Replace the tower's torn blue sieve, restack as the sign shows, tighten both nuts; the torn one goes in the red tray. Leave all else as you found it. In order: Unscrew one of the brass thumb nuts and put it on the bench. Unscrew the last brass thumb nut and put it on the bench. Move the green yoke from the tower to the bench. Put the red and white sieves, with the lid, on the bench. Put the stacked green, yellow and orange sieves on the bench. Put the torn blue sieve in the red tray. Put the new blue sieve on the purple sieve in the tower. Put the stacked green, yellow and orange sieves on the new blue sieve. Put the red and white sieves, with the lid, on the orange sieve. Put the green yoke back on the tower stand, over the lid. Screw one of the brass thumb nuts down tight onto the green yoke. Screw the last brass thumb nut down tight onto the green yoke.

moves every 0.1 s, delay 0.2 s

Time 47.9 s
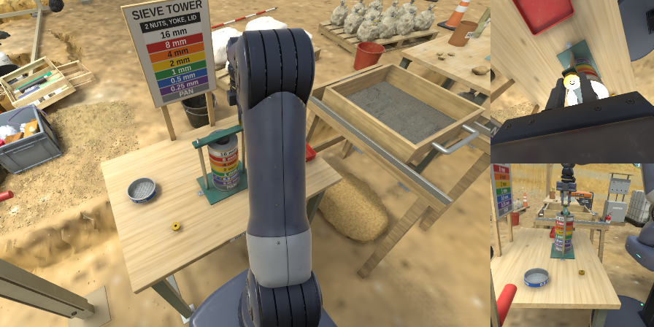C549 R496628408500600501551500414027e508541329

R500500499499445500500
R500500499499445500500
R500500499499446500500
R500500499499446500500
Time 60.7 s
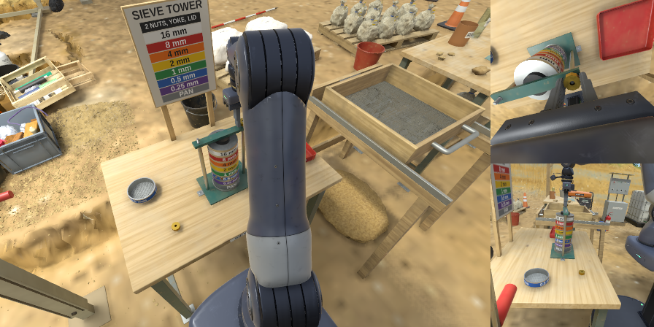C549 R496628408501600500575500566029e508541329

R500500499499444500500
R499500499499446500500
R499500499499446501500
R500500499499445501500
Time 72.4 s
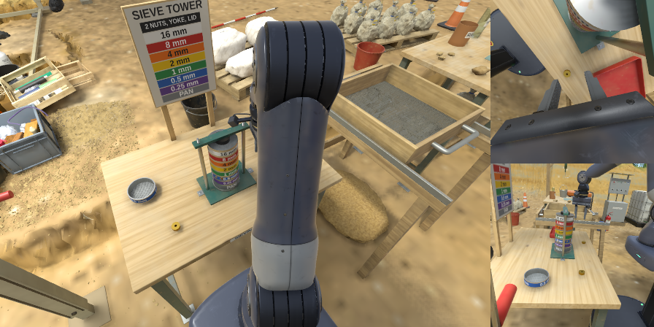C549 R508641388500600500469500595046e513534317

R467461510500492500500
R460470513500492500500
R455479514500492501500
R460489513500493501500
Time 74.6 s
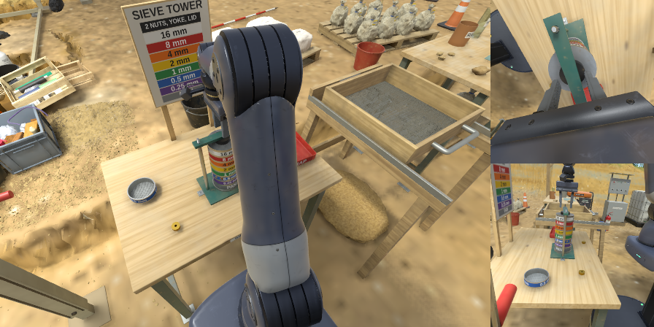C549 R479630398500600500450500586046e502538323

hold
hold
R501499500500500500460
R501499500500500500460
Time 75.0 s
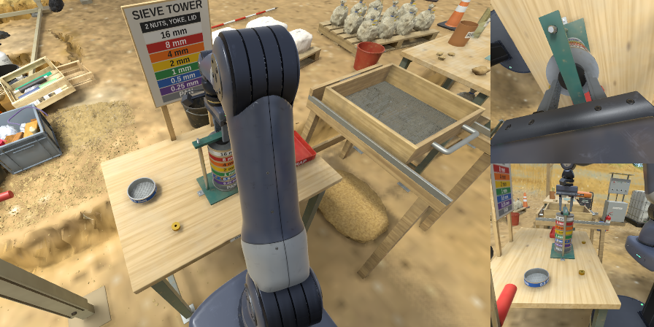C549 R479632398500600500450500586046e502539324

R501500499500500500460
R501500499500500500464
hold
hold
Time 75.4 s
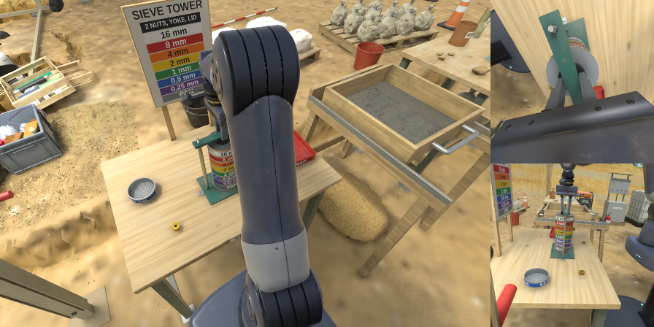C549 R479632398501600500450500586026e502539324

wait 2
R500493499
R500486499
R500481499
R500479497
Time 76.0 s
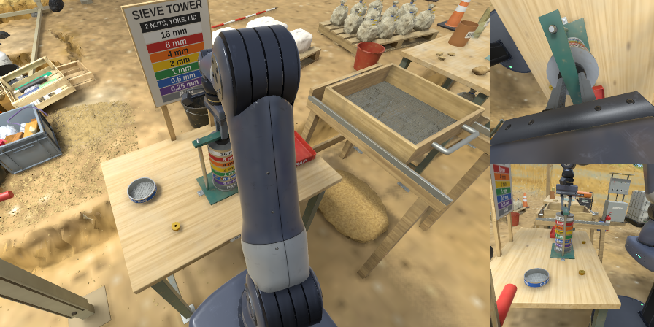C549 R479629397501600500450500586025e502538323

R499477482
R498477465
R497487454
R496503452
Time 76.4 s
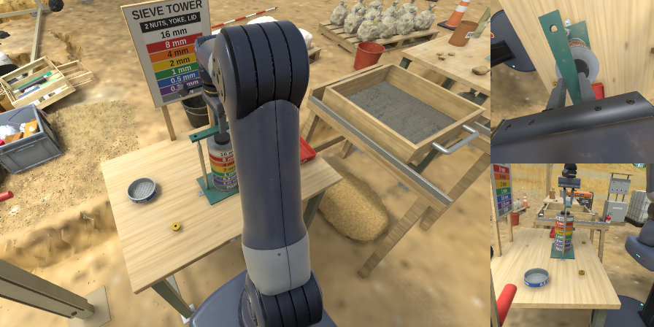C549 R479620390501600500450500586025e504533314

R495521458
R493535465
R486542474
R478544482
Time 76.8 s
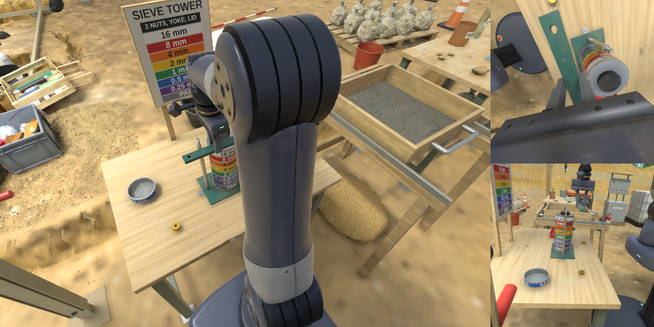C549 R476628372501600500450500586025e505530303

R472542490
R467541495
R465540498
R465540499
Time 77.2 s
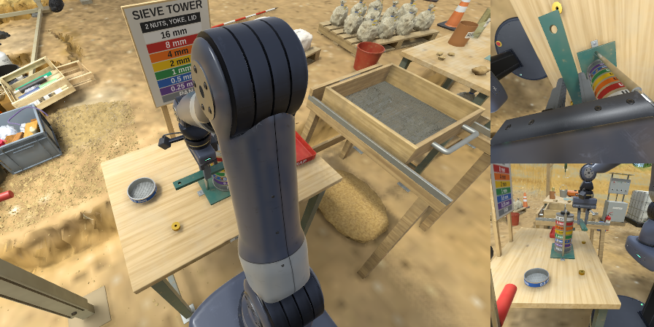C549 R464647366501600500450501586025e497534311

R466540499
R467539499
R465540499
R465539499
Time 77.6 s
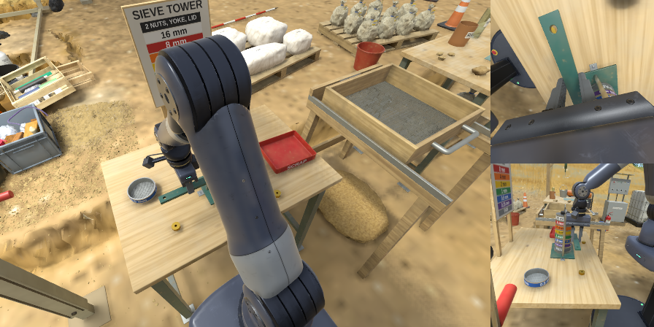C549 R449665366501600499450501586025e483543322

R465540499
R468538499
R475535499
R484531499
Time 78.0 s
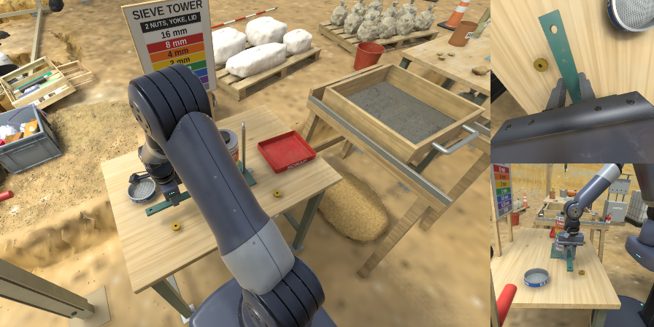C549 R434683365501600499450501586025e469557329

R493522500
R499513500
R501505500
hold
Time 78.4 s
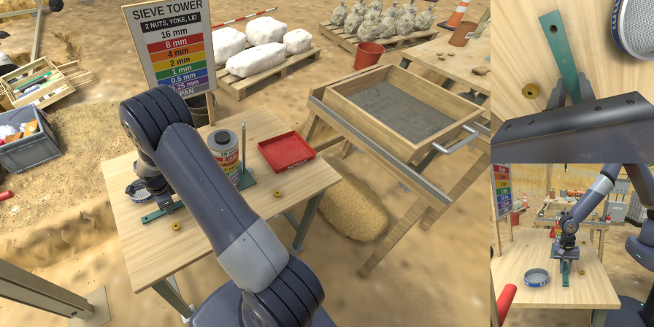C549 R429694365501600500450501586025e463565332

hold
R501502499500500500519
hold
hold
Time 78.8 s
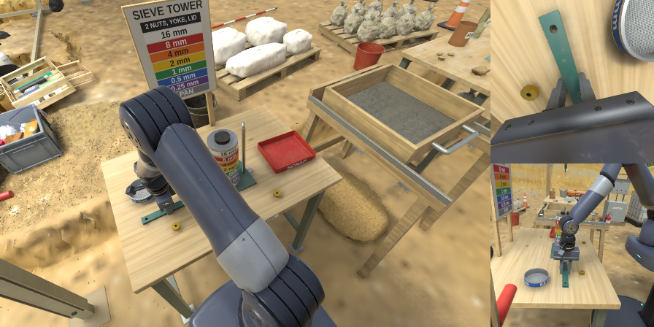C549 R429694365501600500450501586030e463565332

R501500501
hold
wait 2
R504484502500501500500
R507467505500503500500
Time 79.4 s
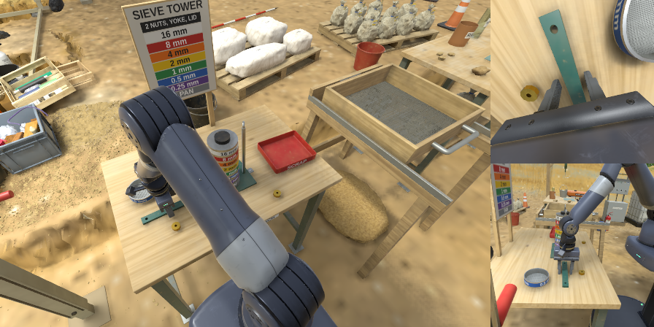C549 R429694365500600500450500586044e463565332

R512457510500505500500
R516455514500506500500
R519453515500507500500
R520452515500508500500
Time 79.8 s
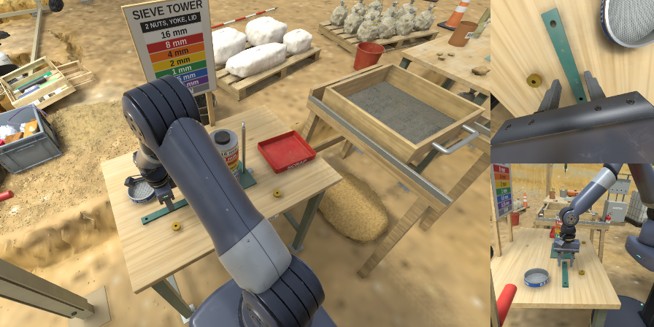C549 R433680368500600500454500589044e471555329

R521453514500508500500
R521453513500507500540
R522453512500507500540
R522453512500508500540
